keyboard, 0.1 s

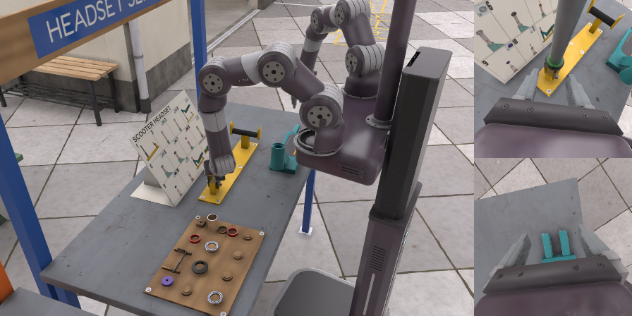R 304 888 1751, 16 90 41, 93 0 -36, 94. L -85 861 1221, -16 64 75, 98 1 20, 55. Base. Camera 1008, -1 55 83, 100 1 0

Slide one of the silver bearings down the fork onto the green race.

L> f4 s25 z3
